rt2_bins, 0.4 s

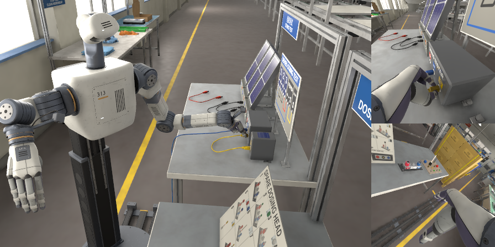R 360 -422 326, 0 0 -100, 91 -42 0, 96, tips 15 -12 123, 21 106 124, 4 106 125, -13 107 122, -28 104 102. L 369 667 56, 48 38 -79, 61 -79 0, 1, tips 13 -38 123, 15 -62 126, 7 -45 63, -10 -43 56, -22 -42 51. Base. Camera 1083 -649 863, -59 67 -45, 75 66 0

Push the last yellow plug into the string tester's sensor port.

0 128 128 128 128 128 128 0 128 128 128 128 128 128 128 128 128 128 128 128 128 128 128 131 129 128 128 128 128 255 127 128 128 128 128 128 128 128 128 128 128 128 128 128 128 128 128 128
